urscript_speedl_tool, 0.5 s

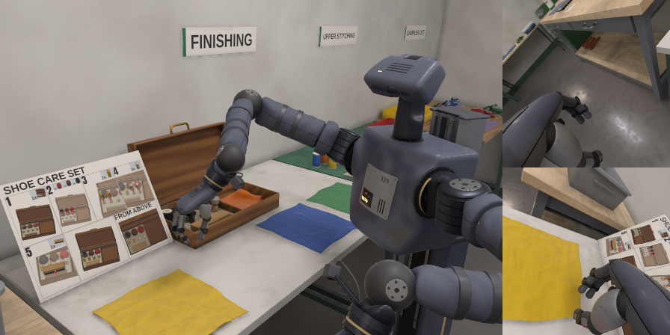R -132 543 1018, 0 100 0, -93 0 -38, 23, tips 15 28 125, 24 66 125, 6 65 125, -10 40 66, -22 39 59. L 117 565 517, 0 100 1, 84 -1 54, 50, tips 15 -14 125, 24 -80 125, 6 -80 125, -10 -40 66, -21 -39 59. Base. Camera 680, 1 33 94, 100 -3 0

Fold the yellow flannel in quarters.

speedl(in_tool([-0.002, -0.002, 0.000, 0.00, 0.00, 0.00]), a=5) # right
rq_move(194) # right
set_thumb([0.000, 0.000, 0.000]) # right
set_index([0.000, 0.000, 0.000]) # right
set_middle([0.000, 0.000, 0.000]) # right
set_ring([0.000, 0.000, 0.000]) # right
set_little([0.000, 0.000, 0.000]) # right
speedl(in_tool([0.002, -0.001, 0.000, 0.00, 0.00, 0.00]), a=5) # left
rq_move(121) # left
set_thumb([0.000, 0.000, 0.000]) # left
set_index([0.000, 0.000, 0.000]) # left
set_middle([0.000, 0.000, 0.000]) # left
set_ring([0.000, 0.000, 0.000]) # left
set_little([0.000, 0.000, 0.000]) # left
set_base([-0.001, 0.000, 0.356])
